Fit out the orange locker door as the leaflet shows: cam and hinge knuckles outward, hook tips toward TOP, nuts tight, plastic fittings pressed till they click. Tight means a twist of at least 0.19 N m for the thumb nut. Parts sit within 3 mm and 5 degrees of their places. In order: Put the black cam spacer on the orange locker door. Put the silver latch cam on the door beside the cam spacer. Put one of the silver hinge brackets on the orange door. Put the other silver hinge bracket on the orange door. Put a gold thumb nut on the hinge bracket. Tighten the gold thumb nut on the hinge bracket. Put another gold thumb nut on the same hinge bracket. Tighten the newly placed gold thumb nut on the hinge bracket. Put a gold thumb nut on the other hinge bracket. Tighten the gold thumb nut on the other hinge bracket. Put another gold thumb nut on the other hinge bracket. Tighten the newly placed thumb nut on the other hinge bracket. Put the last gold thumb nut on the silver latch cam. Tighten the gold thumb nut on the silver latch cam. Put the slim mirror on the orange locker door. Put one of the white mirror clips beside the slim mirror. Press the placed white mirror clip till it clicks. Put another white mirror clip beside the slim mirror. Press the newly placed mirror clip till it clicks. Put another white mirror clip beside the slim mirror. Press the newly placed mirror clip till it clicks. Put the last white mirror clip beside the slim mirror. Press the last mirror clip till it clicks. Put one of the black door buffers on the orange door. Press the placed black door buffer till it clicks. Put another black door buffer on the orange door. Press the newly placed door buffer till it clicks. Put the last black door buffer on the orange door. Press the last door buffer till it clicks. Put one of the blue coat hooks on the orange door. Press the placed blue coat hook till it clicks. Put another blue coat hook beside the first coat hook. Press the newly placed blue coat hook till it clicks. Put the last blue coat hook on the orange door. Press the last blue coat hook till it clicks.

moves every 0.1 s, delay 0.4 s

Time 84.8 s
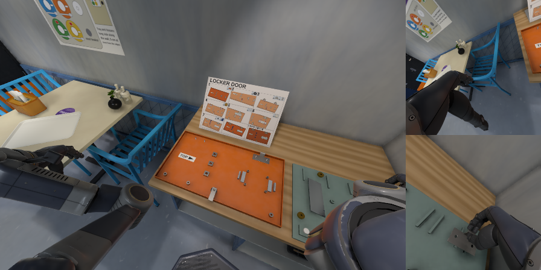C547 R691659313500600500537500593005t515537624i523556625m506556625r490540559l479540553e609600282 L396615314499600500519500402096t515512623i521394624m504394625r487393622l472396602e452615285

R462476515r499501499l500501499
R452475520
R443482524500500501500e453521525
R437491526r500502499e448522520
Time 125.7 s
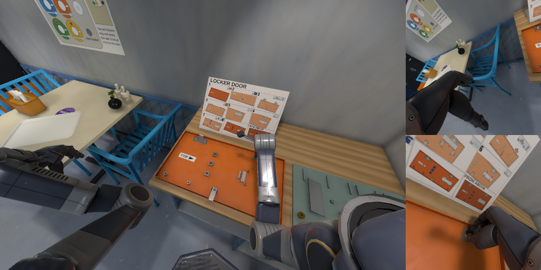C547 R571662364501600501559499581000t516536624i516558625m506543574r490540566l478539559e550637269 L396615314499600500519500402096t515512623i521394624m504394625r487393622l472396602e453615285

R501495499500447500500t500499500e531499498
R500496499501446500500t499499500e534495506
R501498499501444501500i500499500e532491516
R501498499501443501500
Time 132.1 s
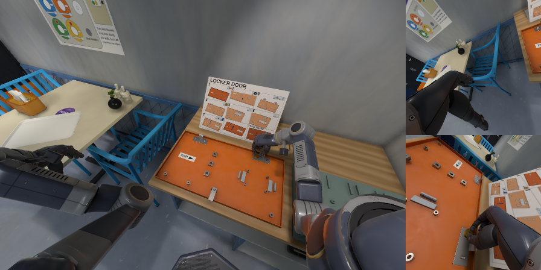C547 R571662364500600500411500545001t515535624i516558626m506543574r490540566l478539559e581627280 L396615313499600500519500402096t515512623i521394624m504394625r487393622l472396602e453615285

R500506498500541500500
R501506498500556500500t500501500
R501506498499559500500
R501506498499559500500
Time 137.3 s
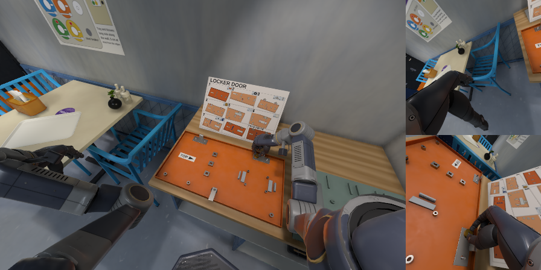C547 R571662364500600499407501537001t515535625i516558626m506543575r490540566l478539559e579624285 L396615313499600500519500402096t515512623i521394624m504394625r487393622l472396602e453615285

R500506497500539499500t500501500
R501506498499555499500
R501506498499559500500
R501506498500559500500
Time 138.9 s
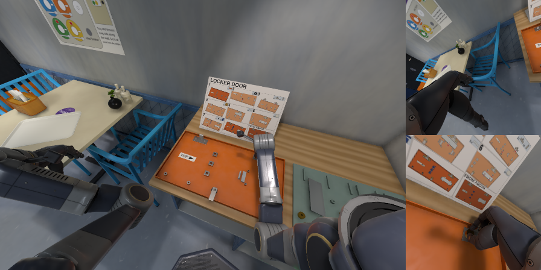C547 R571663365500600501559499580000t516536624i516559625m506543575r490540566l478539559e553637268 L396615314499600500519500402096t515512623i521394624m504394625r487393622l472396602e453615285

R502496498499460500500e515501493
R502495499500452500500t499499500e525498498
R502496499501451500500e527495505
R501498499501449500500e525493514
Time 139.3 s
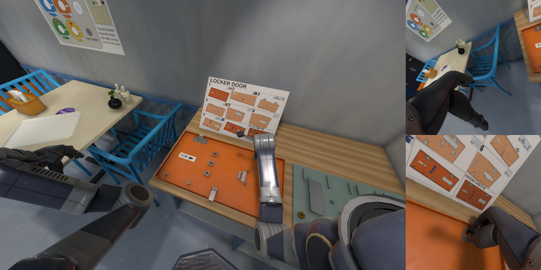C547 R571662364500600500553500585000t516536625i516559626m506543574r490540566l478539559e553637268 L396615314499600500519500402096t515512623i521394624m504394625r487393622l472396602e453615286

R501499499501446501500
R501499500501444501500
R501498500501443501500
R500503498500456501500
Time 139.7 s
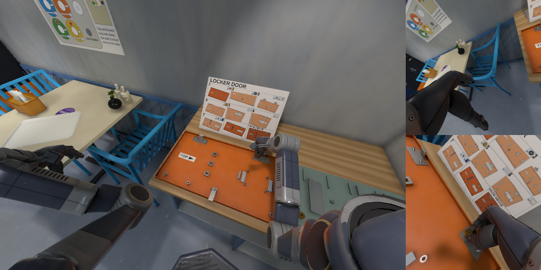C547 R571662364501600499483501599001t515535625i516559626m506543574r490540566l478539559e561637268 L396615313499600500519500402096t515512623i521394624m504394625r487393622l472396602e453615285

R500512497500480500500
R499515496501495500500
R500517495t500501499
R500519496498513500500
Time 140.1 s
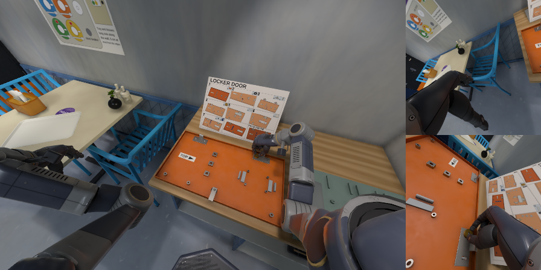C547 R571662364500600500416500554001t515535625i516559626m506543574r490540566l478539559e573629280 L396615313499600500519500402096t515512623i521394624m504394625r487393622l472396602e453615285

R500519496497537500500
R501519496497553499500t502502500
R501519495497557500500t502503500
R501519495497557501500
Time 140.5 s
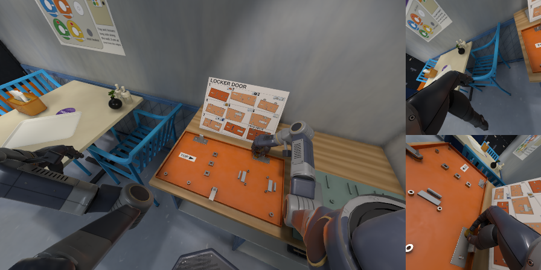C547 R572663365499600503414498551001t514534624i516557625m506543574r490540566l478539559e575628283 L396615314500600500519500402096t515512623i521394624m504394625r487393622l472396602e454615286

R500519496497555501500t503503500e467511475
R500519495497553501500t504503500i500502501e466506486
R501519495497552500500t506503500e471503494
R502519494497548500500t508502500e481500501
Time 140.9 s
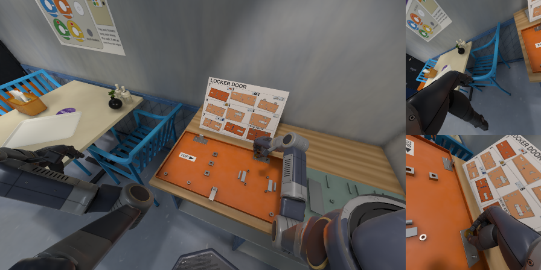C547 R572663366500600502479498598001t513534624i516557625m506543574r490540566l478539559e563636269 L396615314500600500519500402096t515512623i521394624m504394625r487393622l472396602e454615287

R503518494497531500500t509502500i498504501
Rt509501501
R504518493t510501501
R504518493497502501500
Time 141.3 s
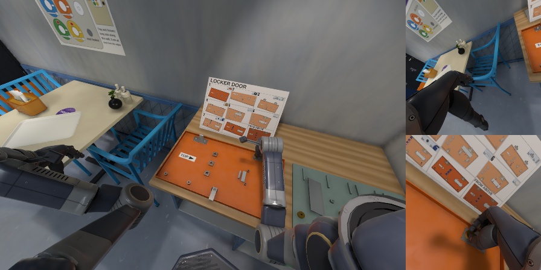C547 R571663366501600503551498586000t510536624i517557625m506543574r490540566l478539559e552638268 L396615314500600500519500402096t515512623i521394624m504394625r487393622l472396602e454615286

R504516493t511500500
R504506495t512500500
R505496496497498500500t511499500i498503501
R505495497499480500500t503499500
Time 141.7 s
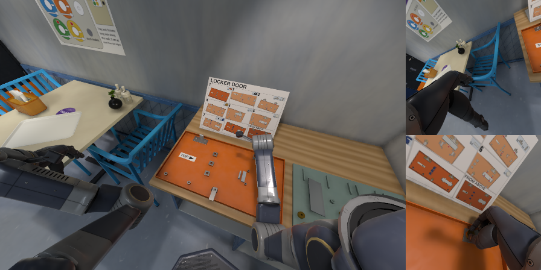C547 R571663366501600502559498581000t511537624i516558625m506543575r490540566l478539559e551637269 L396615314500600500519500402096t515512623i521394624m504394625r487393622l472396602e454615286

R503495498501461501500t495499500i499501500e511501494
R502497498501452500500t493499500i500498499e519499499
R501498499501450500500t494499500
R501499499500449500500
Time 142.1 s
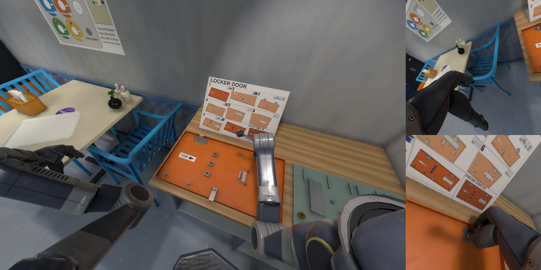C547 R571662364500600499547501588000t523537624i515561626m506543574r490540566l478539559e551637267 L396615313499600500519500402096t515512623i521394624m504394625r487393622l472396602e453615285

R500499500501449500500
R500506499501465500500
R500514497501486500500
R499515496
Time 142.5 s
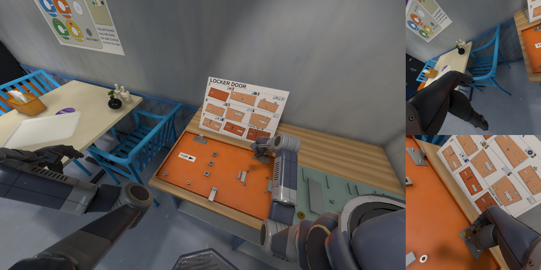C547 R571662364500600499484501599000t516536624i516559625m506543575r490540566l478539559e557637269 L396615314499600500519500402096t515512623i521394624m504394625r487393622l472396602e453615286

R499518495499501500500
R499519496497514500500
R499519496497530501500
R500519495497538501500
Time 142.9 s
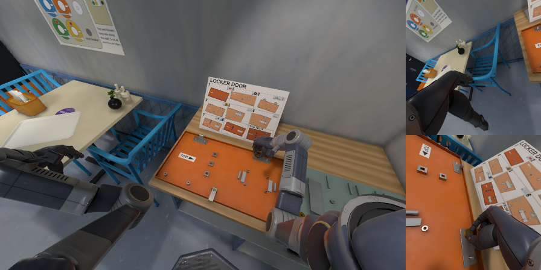C547 R572663365500600502445498584000t516536624i516558625m506543575r490540566l478539559e563634276 L396615314499600500519500402096t515512623i521394624m504394625r487393622l472396602e453615286

R501519495497540501500t503500501
R502519495497541500500t506500501
R502518495497542500500t508499502i499503502
R503518494497542501500t510499502
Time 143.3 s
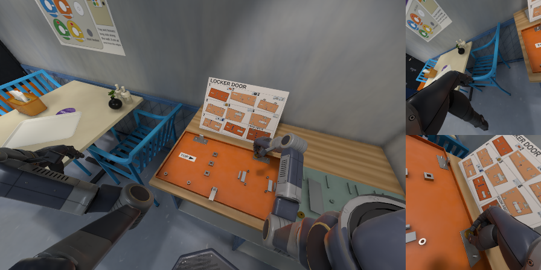C547 R572663366500600503472497596000t511536624i516557625m506543575r490540566l478539559e560636273 L396615314500600500519500402096t515512623i521394624m504394625r487393622l472396602e454615286

R502518494498540501500t511498502
R502518494497528501500t513498501
R501518493497512501500t514499501i498505501
Rt516499501
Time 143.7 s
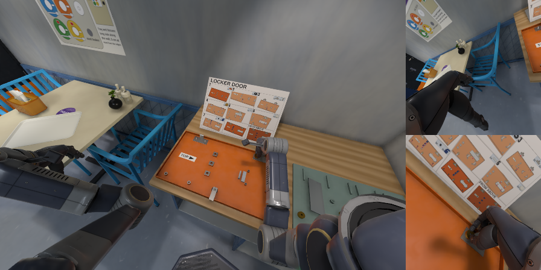C547 R572663366501600502531498595000t507537623i517557625m506543575r490540566l478539559e555638267 L396615314500600500519500402096t515512623i521394624m504394625r487393622l472396602e454615286

Rt515499501
R502517494t515496501i497506501
R502502496t516487501i496516500
R503482497t514482500i496521499
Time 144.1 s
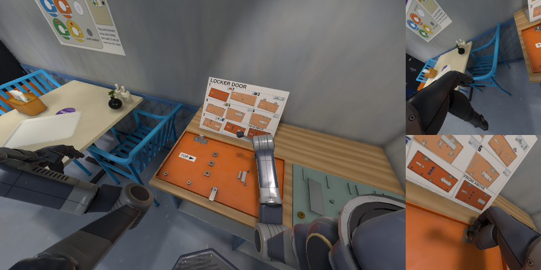C547 R572663366501600503559497581000t510536624i517557625m506543574r490540566l478539559e553637268 L396615314500600500519500402096t515512623i521394624m504394625r487393622l472396602e454615286

R510471493t501486500i497520499
R516471484500500500500t491496500i500504500
R526478470500498500500t489501500i501495500
R536484461500497500500t493503500
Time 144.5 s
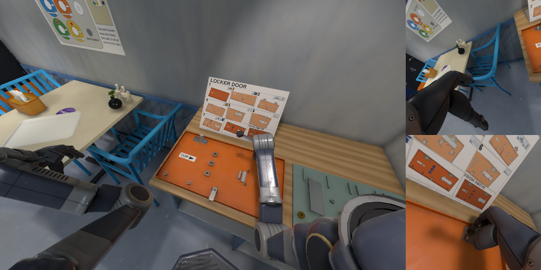C547 R571662364500600500559500581011t525529625i515566626m506543575r490540566l478539559e553637268 L396615314500600500519500402096t515512623i521394624m504394625r487393622l472396602e453615286

R543490454500494500500t497502500i501495500
R546495451500490500500
R548499450500488500500
R548500449500488500500
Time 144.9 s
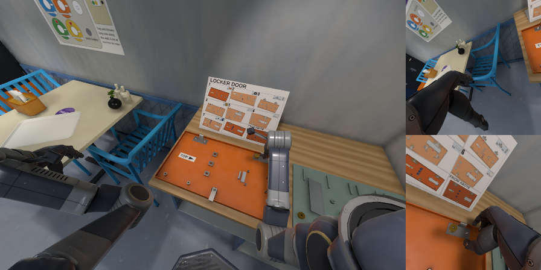C547 R580651355500600500558500582022t517521625i514574625m506543574r490540566l478539559e554637267 L396615313499600500519500402096t515512623i521394624m504394625r487393622l472396602e453615285

R548500449500488499500
R547500449500487499500
R545502452499488500500
R543505455499490500500
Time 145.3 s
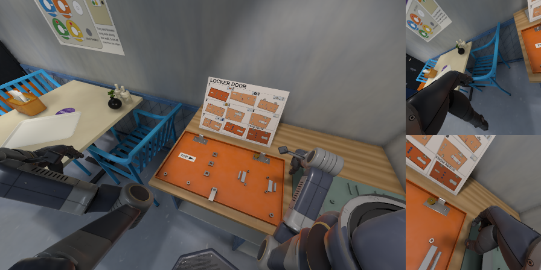C547 R603649330500600500543500590019t515523625i515571625m506543574r490540566l478539559e553639256 L396615313499600500519500402096t515512623i521394624m504394625r487393622l472396602e453615285

R538510460500492500500
R532516465500495499500
R526519471499497499500
R521518476
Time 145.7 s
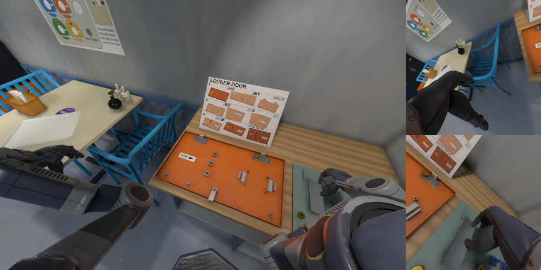C547 R621650312500600500529500596019t515523625i515571625m506543574r490540566l478539559e557639260 L396615314499600500519500402096t515512623i521394624m504394625r487393622l472396602e453615285

R515517483500499500500
R508517490
R503514496
R500509498
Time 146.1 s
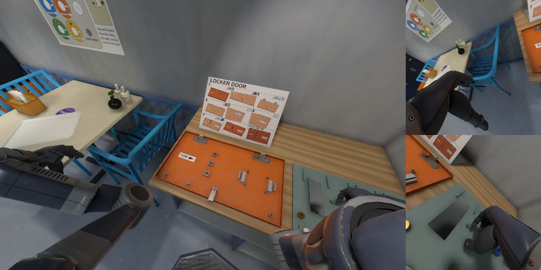C547 R635657297500600500522500598019t515523625i515571625m506543574r490540566l478539559e564637263 L396615314499600500519500402096t515512623i521394624m504394625r487393622l472396602e453615286

R499504499
hold
hold
R500500500t500503500i500498500
